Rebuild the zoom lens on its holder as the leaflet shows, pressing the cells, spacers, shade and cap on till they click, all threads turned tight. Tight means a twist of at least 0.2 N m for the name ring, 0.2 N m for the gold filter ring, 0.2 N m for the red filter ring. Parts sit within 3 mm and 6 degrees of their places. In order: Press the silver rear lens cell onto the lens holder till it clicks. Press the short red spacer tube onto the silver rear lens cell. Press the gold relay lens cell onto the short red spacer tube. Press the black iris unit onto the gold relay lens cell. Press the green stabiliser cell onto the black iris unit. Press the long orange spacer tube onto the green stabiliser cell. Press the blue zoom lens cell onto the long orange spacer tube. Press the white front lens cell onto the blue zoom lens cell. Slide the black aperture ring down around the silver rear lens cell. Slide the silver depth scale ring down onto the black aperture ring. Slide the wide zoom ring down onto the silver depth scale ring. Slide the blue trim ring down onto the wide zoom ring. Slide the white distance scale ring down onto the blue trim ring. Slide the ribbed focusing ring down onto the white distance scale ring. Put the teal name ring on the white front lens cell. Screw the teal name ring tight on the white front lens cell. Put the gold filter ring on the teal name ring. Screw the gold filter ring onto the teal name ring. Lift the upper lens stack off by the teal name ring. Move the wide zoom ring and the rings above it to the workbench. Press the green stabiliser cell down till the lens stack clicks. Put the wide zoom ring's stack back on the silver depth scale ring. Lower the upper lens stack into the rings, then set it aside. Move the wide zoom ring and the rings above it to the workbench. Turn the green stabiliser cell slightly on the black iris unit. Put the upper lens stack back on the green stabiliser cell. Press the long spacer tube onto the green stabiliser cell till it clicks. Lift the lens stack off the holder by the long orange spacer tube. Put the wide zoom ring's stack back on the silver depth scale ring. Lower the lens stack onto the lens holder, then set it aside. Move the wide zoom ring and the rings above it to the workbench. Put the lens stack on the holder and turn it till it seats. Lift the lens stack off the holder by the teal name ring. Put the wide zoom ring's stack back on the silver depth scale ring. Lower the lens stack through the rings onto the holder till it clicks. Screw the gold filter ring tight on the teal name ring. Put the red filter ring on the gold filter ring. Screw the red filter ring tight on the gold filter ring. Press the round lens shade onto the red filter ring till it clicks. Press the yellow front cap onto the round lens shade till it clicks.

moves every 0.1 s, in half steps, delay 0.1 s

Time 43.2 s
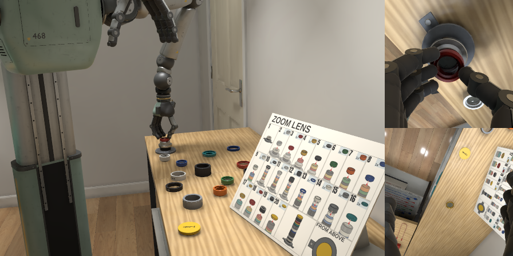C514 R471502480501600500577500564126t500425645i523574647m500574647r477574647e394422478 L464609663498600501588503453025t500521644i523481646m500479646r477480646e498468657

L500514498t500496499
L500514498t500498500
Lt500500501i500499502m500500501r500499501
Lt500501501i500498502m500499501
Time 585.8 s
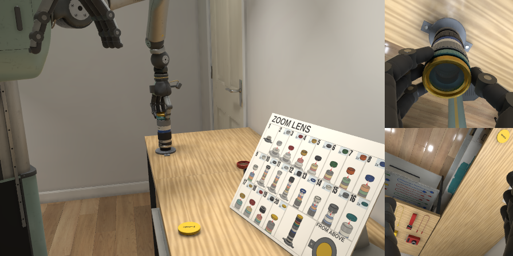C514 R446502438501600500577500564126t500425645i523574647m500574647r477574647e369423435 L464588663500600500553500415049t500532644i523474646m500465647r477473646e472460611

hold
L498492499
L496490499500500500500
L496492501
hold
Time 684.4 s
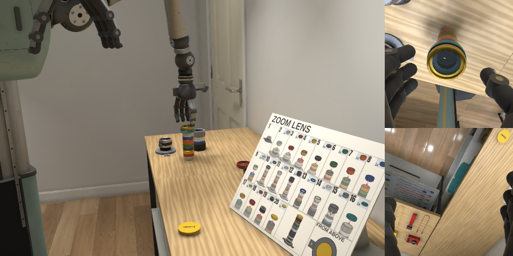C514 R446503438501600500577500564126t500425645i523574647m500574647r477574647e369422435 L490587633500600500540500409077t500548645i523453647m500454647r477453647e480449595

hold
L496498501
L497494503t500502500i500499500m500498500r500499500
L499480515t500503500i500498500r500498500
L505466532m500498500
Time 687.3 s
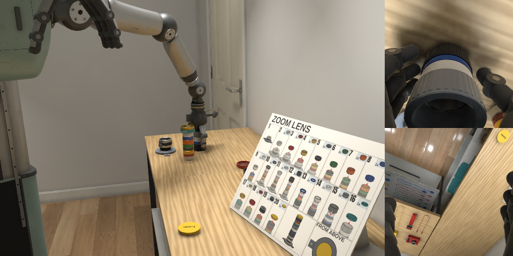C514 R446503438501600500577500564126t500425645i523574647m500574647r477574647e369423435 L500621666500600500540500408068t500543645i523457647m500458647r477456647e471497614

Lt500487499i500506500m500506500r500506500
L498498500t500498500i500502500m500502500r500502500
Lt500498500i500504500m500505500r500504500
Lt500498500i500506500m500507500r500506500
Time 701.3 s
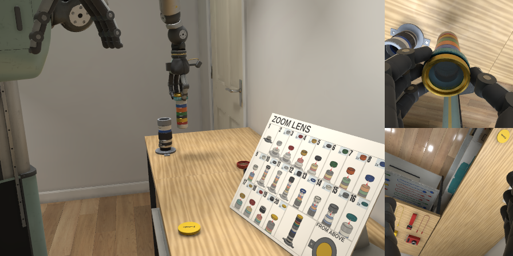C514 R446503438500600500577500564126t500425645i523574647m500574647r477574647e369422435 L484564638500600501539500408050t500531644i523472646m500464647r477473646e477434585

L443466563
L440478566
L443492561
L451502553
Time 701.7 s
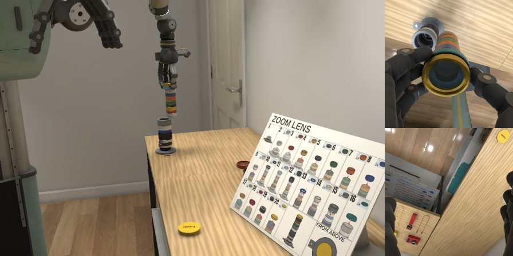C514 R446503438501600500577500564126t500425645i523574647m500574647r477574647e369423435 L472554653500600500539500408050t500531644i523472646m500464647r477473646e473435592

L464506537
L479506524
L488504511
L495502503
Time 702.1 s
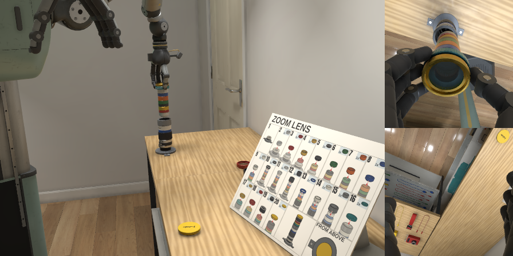C514 R446502438501600500577500564126t500425645i523574647m500574647r477574647e369423435 L465555661500600500539500408050t500531644i523472646m500464647r477473646e471439599

L494500501
hold
L496496501
hold
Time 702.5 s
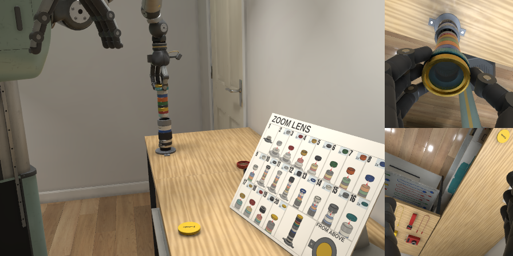C514 R446503438500600500577500564126t500425645i523574647m500574647r477574647e369423435 L464557662500600500539500408050t500531644i523472646m500464647r477473646e471440600

hold
hold
hold
L496498501
L496502501
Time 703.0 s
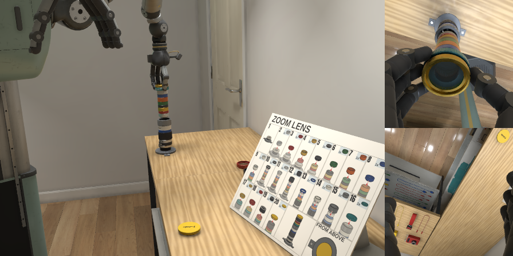C514 R446503438501600500577500564126t500425645i523574647m500574647r477574647e369423435 L464557662500600500539500408050t500531644i523472646m500464647r477473646e471440600

L496504501
L498506500
L498506500
L496504501
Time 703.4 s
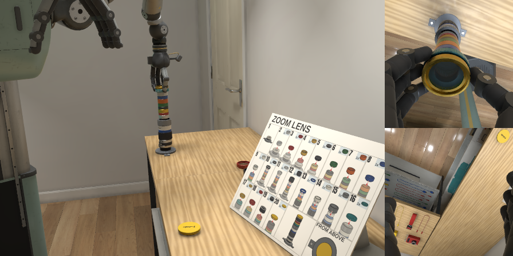C514 R446503438501600500577500564126t500425645i523574647m500574647r477574647e369423435 L464559663500600500540500408050t500531644i523472646m500464647r477473646e472441601

L496504499
L496506499
L496506499
L498506500
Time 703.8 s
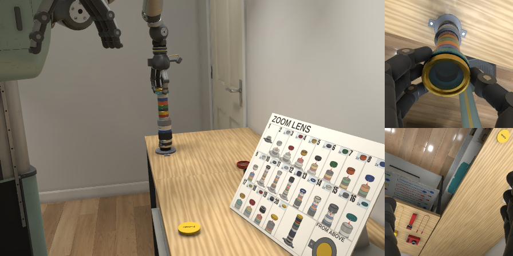C514 R446503438501600500577500564126t500425645i523574647m500574647r477574647e369423435 L464561663500600500540500408050t500531644i523472646m500464647r477473646e472442602

L498504500
hold
hold
hold
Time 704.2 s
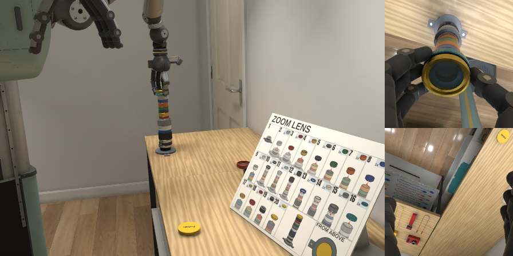C514 R446503438500600500577500564126t500425645i523574647m500574647r477574647e369423435 L464562663500600500539500408050t500531644i523472646m500464647r477473646e472443602

hold
L496498501
L496502501
L496506501
L498508499
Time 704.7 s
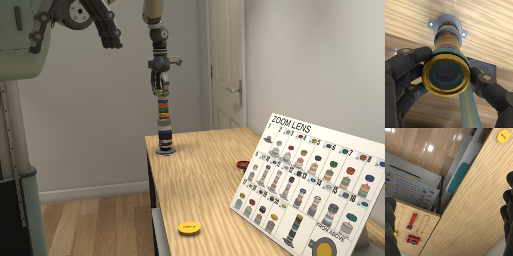C514 R446503438501600500577500564126t500425645i523574647m500574647r477574647e369423435 L464563663500600500539500408050t500531644i523472646m500464647r477473646e472444603

L496508499
L496506499
L496506501
L496506501
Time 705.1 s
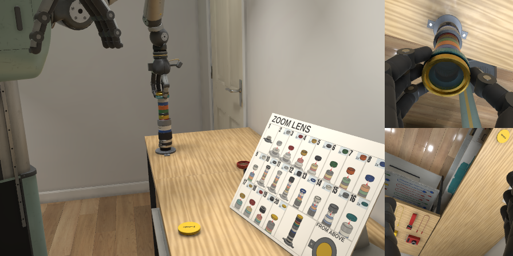C514 R446503438500600500577500564126t500425645i523574647m500574647r477574647e369423435 L464565663500600500540500408050t500531644i523472646m500464647r477473646e472445603

L496506501
L496506501
L496506499
L498506499
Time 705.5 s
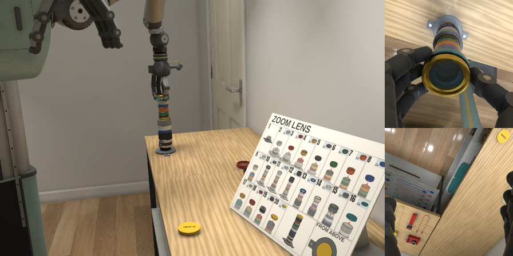C514 R446503438501600500577500564126t500425645i523574647m500574647r477574647e369423435 L464568663500600500540500408050t500531644i523472646m500464647r477473646e473447604

L498508500
L496506501
L496506501t500474492i500514497
L496506499
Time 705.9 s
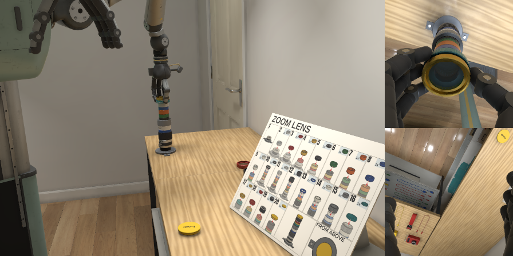C514 R446503438500600500577500564126t500425645i523574647m500574647r477574647e369423435 L464570663500600500540500408050t500531644i523472646m500464647r477473646e473449605

L496506499
L496506499
L496506501
L496506501
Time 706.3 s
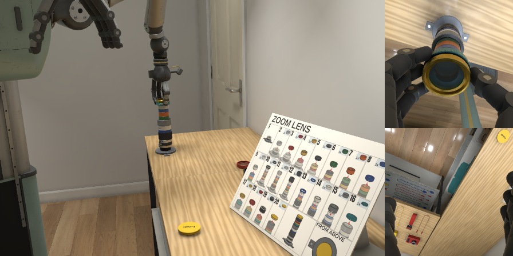C514 R446503438501600500577500564126t500425645i523574647m500574647r477574647e369423435 L464573663500600500539500408050t500532645i523473646m500464647r477473646e473450606

L496506501
L498508500
L496508499
L496506499
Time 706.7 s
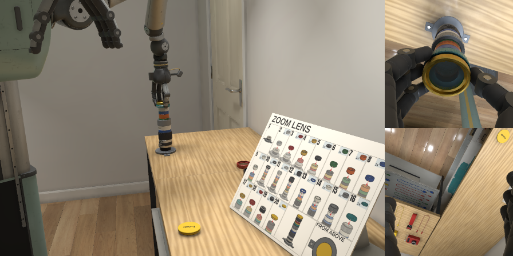C514 R446503438501600500577500564126t500425645i523574647m500574647r477574647e369423435 L464575663500600500540500408050t500532645i523473646m500464647r477473646e473452607

L496506501
L498506500
L498506500t500475492i500513497m500519496r500512497
L496506499
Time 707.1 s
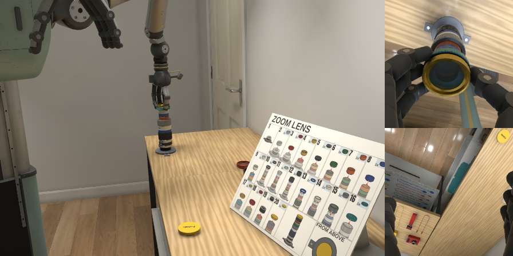C514 R446503438501600500577500564126t500425645i523574647m500574647r477574647e369423435 L464578663500600500540500408050t500532645i523473646m500464647r477473646e473454607

L496508499
L496508499
L496504501
L498498500
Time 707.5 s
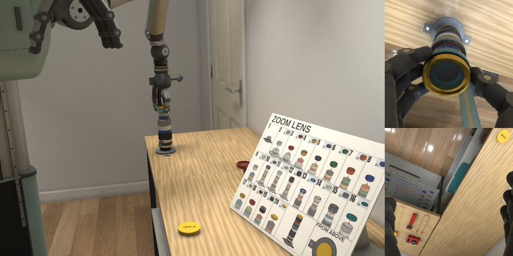C514 R446503438501600500577500564126t500425645i523574647m500574647r477574647e369423435 L464580663500600500540500408050t500532645i523473646m500464647r477473646e473456608

hold
hold
hold
L496498501
L496502501
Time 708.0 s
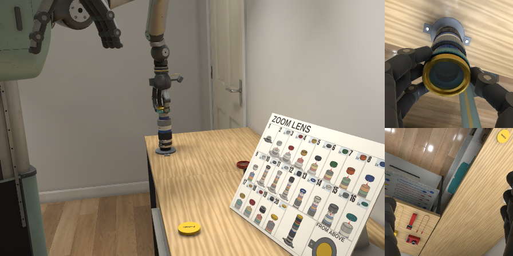C514 R446503438501600500577500564126t500425645i523574647m500574647r477574647e369423435 L464581663500600500540500408050t500532645i523473646m500464647r477473646e473456608

L496506499
L496508499
L496508501
L496506501
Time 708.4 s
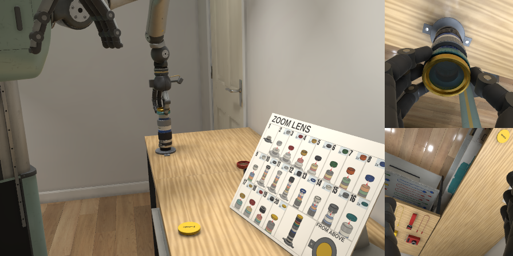C514 R446503438501600500577500564126t500425645i523574647m500574647r477574647e369423435 L464582663500600500540500408050t500532645i523473646m500464647r477473646e474457609

L496506501
L498506499
L498506499
L496506501
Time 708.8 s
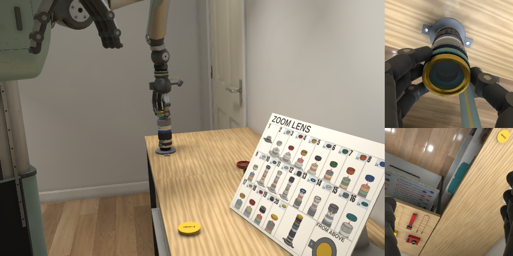C514 R446503438501600500577500564126t500425645i523574647m500574647r477574647e369423435 L464585663500600500540500408050t500532645i523473646m500464647r477473646e474459609

L496508501
L496508501
hold
L498498500
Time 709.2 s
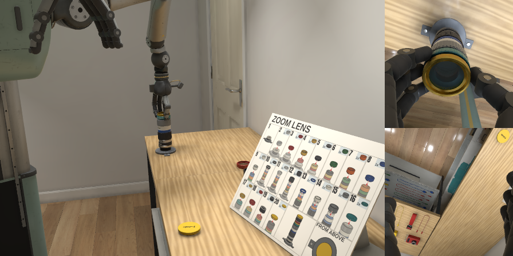C514 R446503438501600500577500564126t500425645i523574647m500574647r477574647e369423435 L464587663500600500540500408050t500532645i523473646m500464647r477473646e474461610

L498496499
hold
hold
L496496501
hold
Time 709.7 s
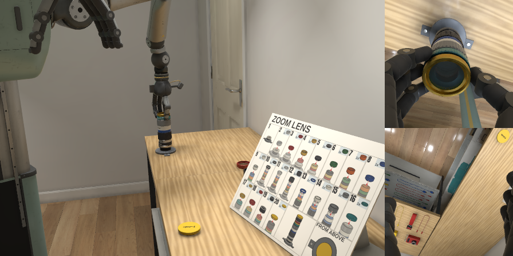C514 R446503438500600500577500564126t500425645i523574647m500574647r477574647e369423435 L464587663500600500540500408050t500532645i523473646m500464647r477473646e474461610

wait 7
L496500499
L496504499
hold
hold
hold
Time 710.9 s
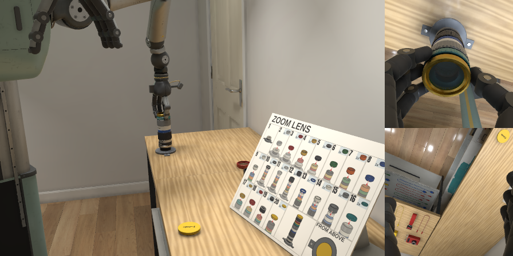C514 R446503438501600500577500564126t500425645i523574647m500574647r477574647e369423435 L464588663500600501540500408050t500532645i523473646m500464647r477473646e474462610

hold
hold
L498506499
L498508499
L497508497
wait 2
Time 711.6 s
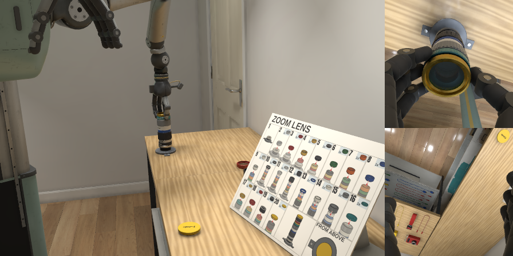C514 R446503438501600500577500564126t500425645i523574647m500574647r477574647e369423435 L464588663500600501540501408050t500532645i523473646m500464647r477473646e474462610

hold
hold
L497510497
L497512497
L497512497
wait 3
L497512497
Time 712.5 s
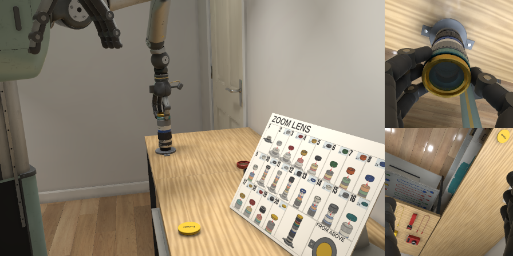C514 R446503438501600500577500564126t500425645i523574647m500574647r477574647e369423436 L464588663500600501540501408050t500532645i523473646m500464647r477473646e474462610

hold
hold
L497514497
L497516495
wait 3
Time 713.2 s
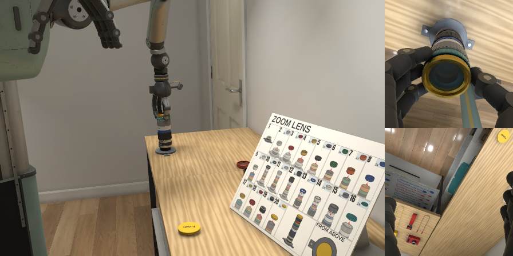C514 R446503438501600500577500564126t500425645i523574647m500574647r477574647e369423436 L464588663500600501540501408050t500532645i523473646m500464647r477474646e474462610

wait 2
L497510497
L498508499
L498506499
L498504499
L498502499
L498500500
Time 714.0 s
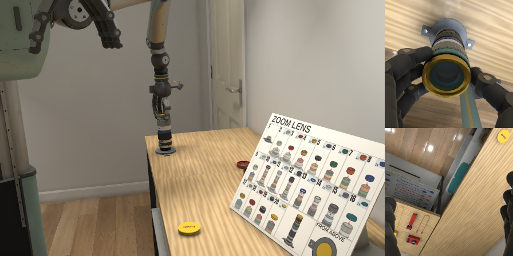C514 R446503438501600500577500564126t500425645i523574647m500574647r477574647e369423436 L464588663500600501540501408050t500532645i523473646m500464647r477474646e474462610

hold
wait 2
L498500499
L496500499
hold
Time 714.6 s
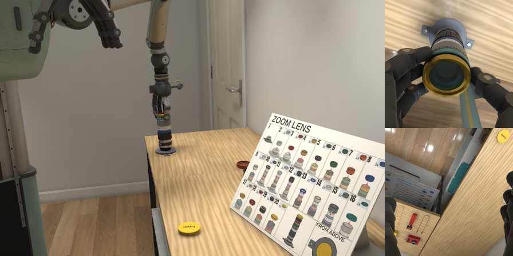C514 R446502438501600500577500564126t500425645i523574647m500574647r477574647e369423435 L464588663500600501540500408050t500532645i523473646m500464647r477474646e474462610

hold
hold
L498496500
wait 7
Lt500482496i500509498m500513498r500508498
Lt500495499i500503499m500504499r500502499
Lt500501500i500499500m500499500r500499500
hold
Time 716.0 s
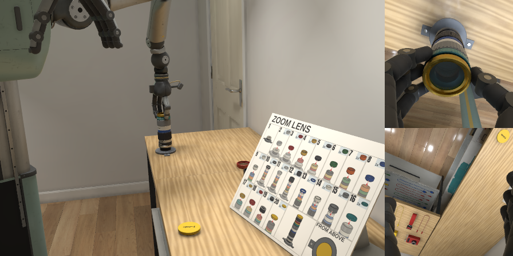C514 R446502438501600500577500564126t500425645i523574647m500574647r477574647e369423435 L464588663500600500540500408050t500532645i523473646m500464647r477473646e474462610

Li500499500m500499500r500499500
Lt500500499i500499500m500499500r500499500
Lt500501500i500498500m500498500r500498500
Lt500505500i500493500m500495500r500493500
L496500499t500506500i500490500m500496500r500490500
Lt500504500i500493500m500498500r500493500
Li500497500
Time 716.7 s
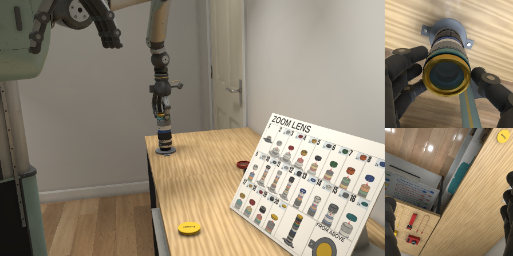C514 R446503438501600500577500564126t500425645i523574647m500574647r477574647e369423435 L464588663500600500540500408061t500537645i523466647m500459647r477466646e474462610

Lt500504500i500496500m500497500r500496501
L498498500
Lm500498500
Lr500498500
L496496499t500502500i500498500r500498500
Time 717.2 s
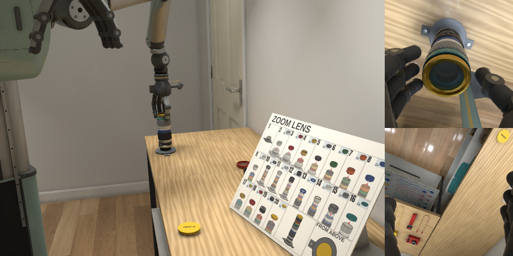C514 R446503438501600500577500564126t500425645i523574647m500574647r477574647e369423435 L464588663500600500540500408068t500542645i523460647m500456647r477460647e474462610

L496492499m500501500
L496488501
L498486500
Lm500501500
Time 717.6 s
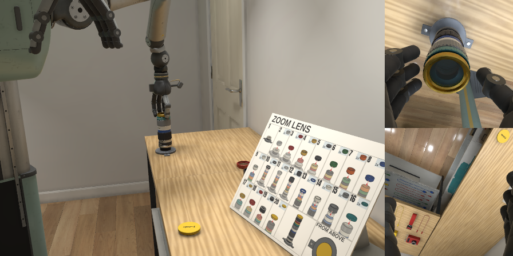C514 R446503438501600500577500564126t500425645i523574647m500574647r477574647e369423435 L464587663500600500540500408069t500543645i523458647m500457647r477459647e474461610

L496496499
hold
hold
L498500500500492498500
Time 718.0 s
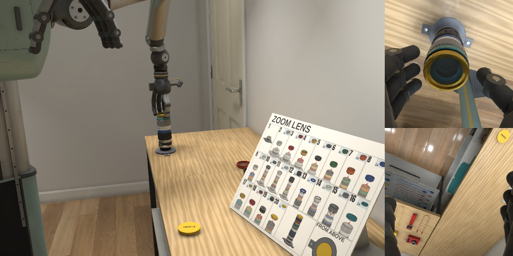C514 R446503438501600500577500564126t500425645i523574647m500574647r477574647e369423435 L464585663500600500540500408068t500543645i523458647m500457647r477458647e474460609

L498498500500458500500t500501500r500499500
L498498500500422500500
L499498502500406500500
L499498502500402500500
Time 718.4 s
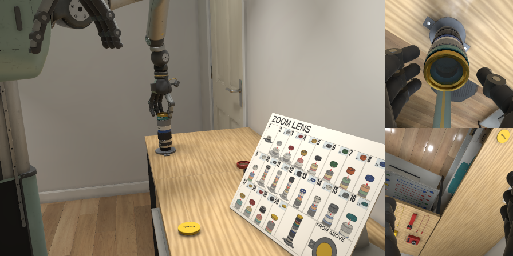C514 R446503438500600500577500564126t500425645i523574647m500574647r477574647e369423435 L464586663500600500572500431069t500544645i523458647m500457647r477458647e473459610

L499498504500402500500
L499498504500402500500
L497498503500404500500
L497498503500410500500
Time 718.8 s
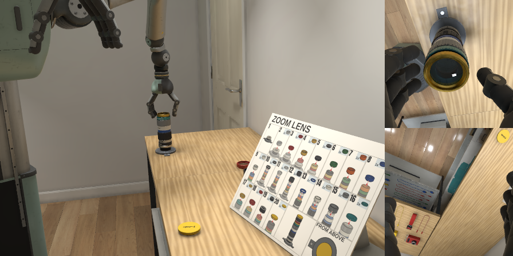C514 R446503438501600500577500564126t500425645i523574647m500574647r477574647e369423435 L464586664500600500600500498069t500544645i523458647m500457647r477458647e470457612

L497498503500444500500e484488510
hold
hold
L498498500500500500500
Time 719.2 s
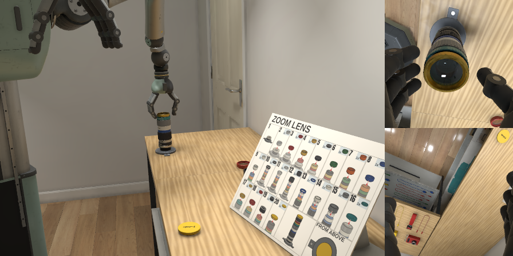C514 R446503438501600500577500564126t500425645i523574647m500574647r477574647e369423435 L464585664500600500595500532069t500544645i523458647m500457647r477458647e467454615

hold
hold
L496498501500460500500
L494498501500418500500
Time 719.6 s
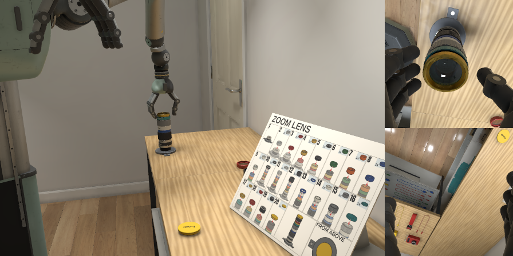C514 R446503438500600500577500564126t500425645i523574647m500574647r477574647e369423435 L465585664500600500593500536069t500544645i523458647m500457647r477458647e467454614

L494498501500404500500
L494500501500404500500
L495498503500402500500
L494498501500402502500
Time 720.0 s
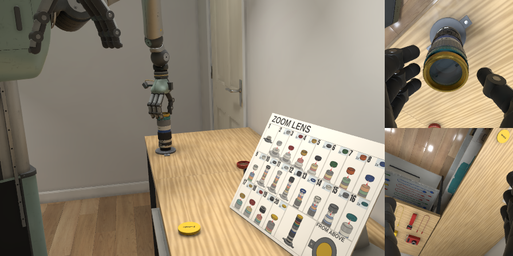C514 R446502438501600500577500564126t500425645i523574647m500574647r477574647e369423435 L464585664501600499547500588069t500544645i523458647m500457647r477458647e462451618

L494498499500402502500
L496500499500410500500
L496498501500444500500
L496498501
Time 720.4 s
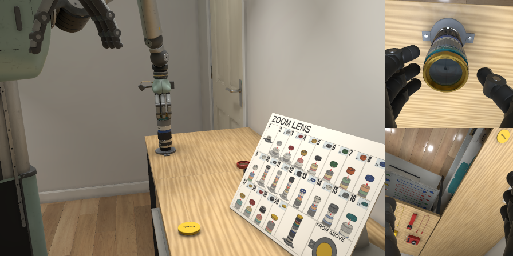C514 R446503438500600500577500564126t500425645i523574647m500574647r477574647e369423435 L464585664500600499480501598069t500544645i523458647m500457647r477458647e454449621

hold
hold
hold
hold
